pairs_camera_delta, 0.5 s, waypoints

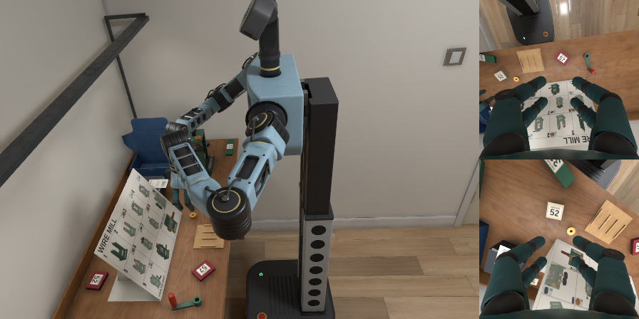R -216 72 1458, 9 80 59, 46 50 -74, 40, tips 18 -28 132, 19 28 131, -19 28 131, -19 -28 131. L -160 132 1120, 9 80 59, -19 59 -78, 37, tips 19 27 131, 19 -26 131, -19 -26 131, -19 26 131. Base. Camera 1897, -8 -80 -59

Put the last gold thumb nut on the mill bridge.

R: position x=+6 y=+131 z=+21 rotation rx=-3.8 ry=-31.3 rz=-22.6 grip=+1 thumb thumb_x=+0 thumb_y=+0 thumb_z=+0 index index_x=+0 index_y=+0 index_z=+1 middle middle_x=+0 middle_y=+0 middle_z=+0 ring ring_x=+0 ring_y=+0 ring_z=+0 | L: position x=+0 y=+0 z=+0 rotation rx=+0.0 ry=+0.0 rz=-0.1 grip=+1 index index_x=+0 index_y=+0 index_z=+0 middle middle_x=+0 middle_y=+0 middle_z=+0 ring ring_x=+0 ring_y=-1 ring_z=+0 | base forward=+0 left=+0 turn_left=+0.0
